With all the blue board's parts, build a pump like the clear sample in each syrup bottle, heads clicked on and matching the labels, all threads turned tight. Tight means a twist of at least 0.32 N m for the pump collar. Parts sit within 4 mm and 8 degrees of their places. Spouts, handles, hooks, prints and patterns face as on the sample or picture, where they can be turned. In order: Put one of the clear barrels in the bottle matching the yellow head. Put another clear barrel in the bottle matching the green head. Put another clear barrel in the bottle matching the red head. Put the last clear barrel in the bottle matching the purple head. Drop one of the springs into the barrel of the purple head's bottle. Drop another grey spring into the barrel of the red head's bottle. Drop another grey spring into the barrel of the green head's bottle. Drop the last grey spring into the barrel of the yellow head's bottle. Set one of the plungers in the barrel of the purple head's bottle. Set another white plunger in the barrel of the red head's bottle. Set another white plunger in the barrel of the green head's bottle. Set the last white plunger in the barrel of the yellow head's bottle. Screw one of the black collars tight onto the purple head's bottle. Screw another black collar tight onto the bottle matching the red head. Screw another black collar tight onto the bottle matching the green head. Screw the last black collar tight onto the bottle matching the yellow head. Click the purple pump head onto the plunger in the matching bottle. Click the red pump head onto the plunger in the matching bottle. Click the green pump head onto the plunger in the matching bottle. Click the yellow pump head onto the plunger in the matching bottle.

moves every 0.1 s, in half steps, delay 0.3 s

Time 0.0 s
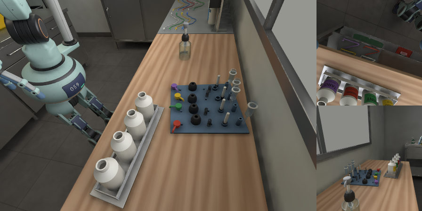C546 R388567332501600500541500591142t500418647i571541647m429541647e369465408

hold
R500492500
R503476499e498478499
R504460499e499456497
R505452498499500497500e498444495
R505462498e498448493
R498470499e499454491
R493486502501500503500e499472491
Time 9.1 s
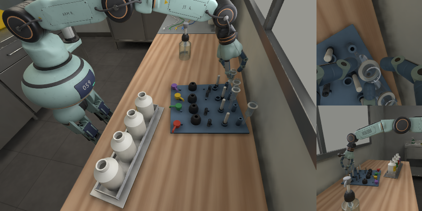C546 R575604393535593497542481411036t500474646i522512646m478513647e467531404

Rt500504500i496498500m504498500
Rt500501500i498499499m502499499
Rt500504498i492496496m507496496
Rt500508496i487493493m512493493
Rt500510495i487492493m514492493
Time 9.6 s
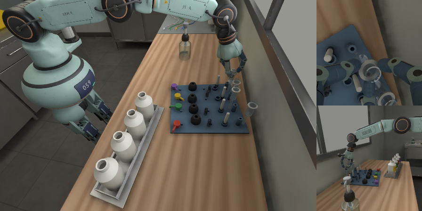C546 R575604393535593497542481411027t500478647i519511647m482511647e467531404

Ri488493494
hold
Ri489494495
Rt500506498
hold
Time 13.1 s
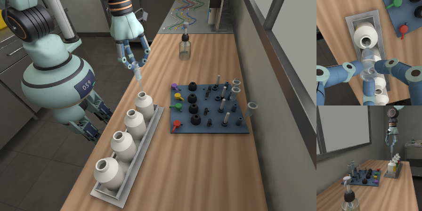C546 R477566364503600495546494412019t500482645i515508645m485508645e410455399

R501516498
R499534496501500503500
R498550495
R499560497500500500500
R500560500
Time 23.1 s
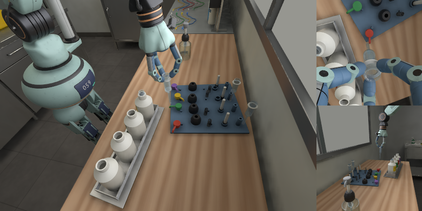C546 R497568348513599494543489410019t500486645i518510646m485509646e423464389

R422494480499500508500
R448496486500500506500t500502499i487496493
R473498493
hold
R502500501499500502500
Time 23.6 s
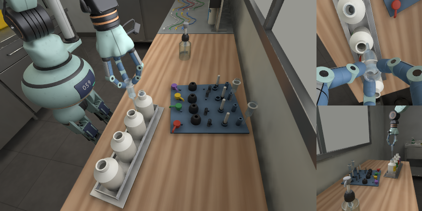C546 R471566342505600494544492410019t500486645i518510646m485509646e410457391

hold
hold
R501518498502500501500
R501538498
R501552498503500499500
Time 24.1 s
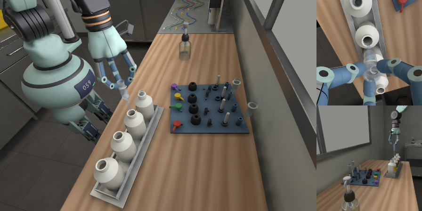C546 R467566341503600494544493410019t500486645i517510646m484509646e408456391

R500560500
R497560501
R500552500
R500538500
R499528502
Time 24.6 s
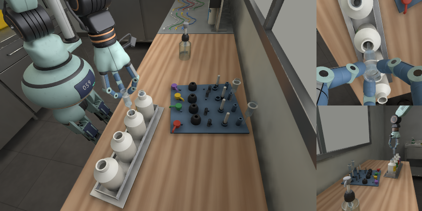C546 R467576341503600496544495410019t500486645i517510646m484509646e413459387

R499522502
R500522500
R500526500
R500528500
R500532500
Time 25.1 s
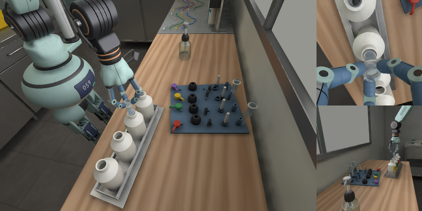C546 R467587341504600495544494410019t500486645i517510646m484509646e417463383

R500536500
R500530500
R500520500
R500508500
hold
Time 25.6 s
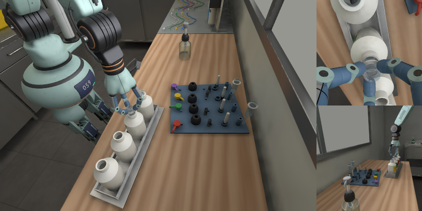C546 R467595341503600495544494410019t500486645i517510646m484509646e421467380

Rt501501500i487496494
R500502500
Ri490497496m508499497
Ri497499499m503500499
R500500500t500499500i501501500m499501500
R500498500t500496500i503502500m497502500
R500494500t500494500i504502500m495503500
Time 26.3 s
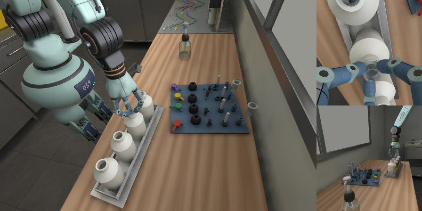C546 R467597341504600495544494410019t500486645i517510646m484510646e423468379

R502478501t500491500i505503500m495503500
R508460503501500498500t500491501i505503501m495503501
R526452509499500496500t500490501i505502501m494503501
R551454518500502494500t500493501
R577466527500502494500i502501500
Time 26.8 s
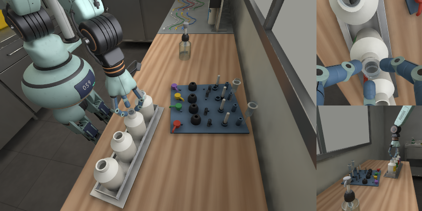C546 R468594341504600495544494410031t500479645i522513646m479512646e422467380

R595478533499502491500t500498500
R600488535499502489500
R604492536499502489500
R604498536499500489500
R604502536499500489500
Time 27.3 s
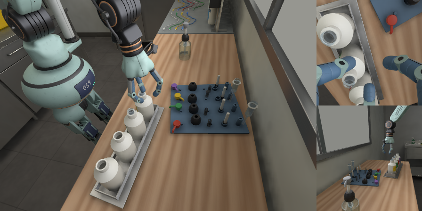C546 R487585348510599495542491410044t500470647i526515647m474515647e423465386

R604506536499502489500
R604508536499502489500
R603508538500502487500
R601510537500502487500
R604512536499502489500
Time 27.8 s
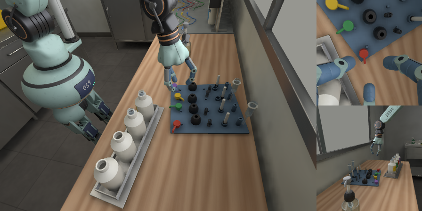C546 R515585357518598494540487409044t500470646i526515646m474515647e435474389

R605512534499500489500
R604514536500500487500
R604514536500502487500
R601516533499502489500
R599516532499502489500
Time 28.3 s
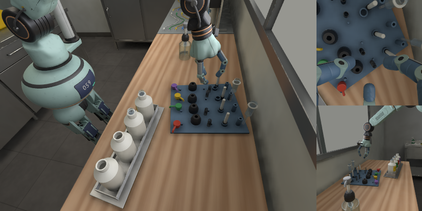C546 R544587368527596494537483409044t500470646i526515646m474515647e449488392

R577514527499500491500
R553510518500500494500
R527504507
hold
R501500498499500497500
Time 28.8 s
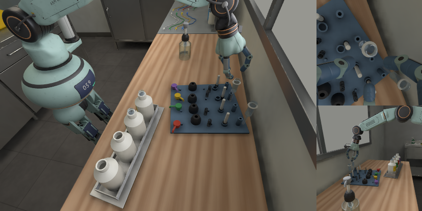C546 R568591376534594493535481408044t500470646i526515646m474515647e462512397

hold
R500500500
R502502501
R506514500
R511530498
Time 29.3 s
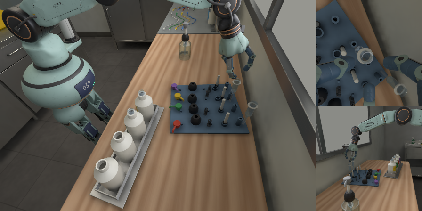C546 R570591377536593493534480408044t500470646i526515646m474515647e464517397

R513544498503500499500
R511546498
R507542498
R502532501
R500518500
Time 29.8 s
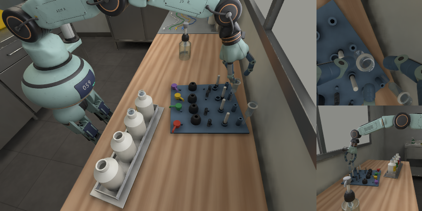C546 R572598376536593494534481408044t500470646i526515646m474515647e465524397

hold
hold
Rt500505500i496497500m504497500
hold
Rm504497500
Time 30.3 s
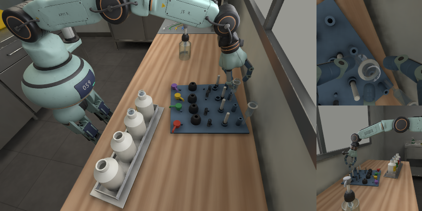C546 R573604376536593494534481408044t500470646i526515646m474515647e466530396

Rt500505500i496498500m505498500
Rt500505500i496498500m505498500
Ri496498500m505498500
Rt500505500i496498500m505497500
Rt500502499i497498498m503498498
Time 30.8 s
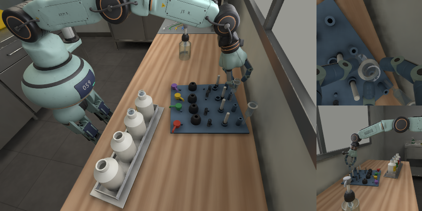C546 R573604376536593494534481408032t500476646i521512647m479512647e466530396

Rt500506497i491495496m508495496
Rt500509495i486492493m513492493
Rt500510495m513493493
Rt500508497i491494496m509496496
Rt500503499i493496497m508497496
hold
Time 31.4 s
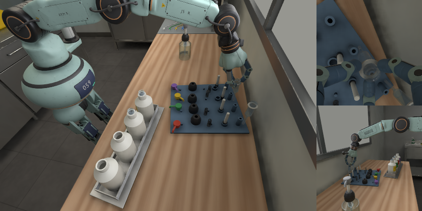C546 R573604376536593494534481408022t500480646i517510645m484508645e466530396

hold
Ri492497496
hold
hold
R500480500
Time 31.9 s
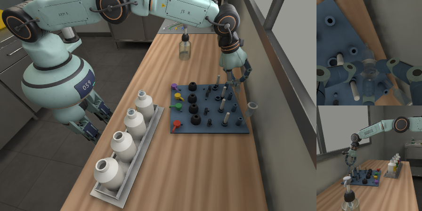C546 R573604376536593494534481408020t500483645i517509645m485508645e466530396

R500458500
R500442500
R496436499
R482436492499500502500
R464440481501500504500
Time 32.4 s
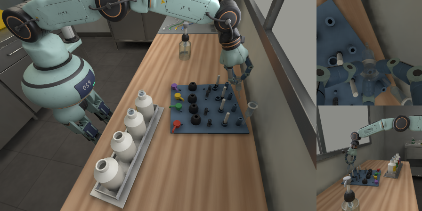C546 R573600376536593494534481408020t500483645i516509645m485508645e466527396

R441446469500500506500t500504499i491496496m509497496
R420452457501500509500i490496496
R411462452501500509500
R405468450501500509500m510496495
R403474450501500509500
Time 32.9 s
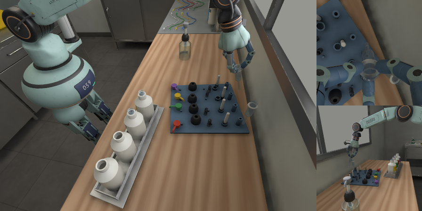C546 R565583372534594494535481408020t500483645i516509645m485508645e460508395

R405478450501500509500
R405480450501500511500
R405482450501500511500
R405484450501500509500
R404486448501500509500
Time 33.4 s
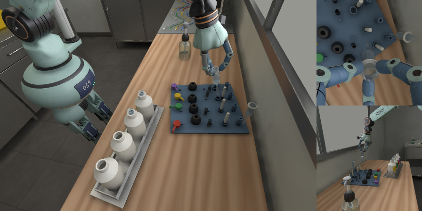C546 R540575359528596495536484408020t500483645i516509645m484508645e445484390

R404486448501500511500
R405488450501500511500
R403488450501500509500
R404488448501500509500
R404490448501500509500
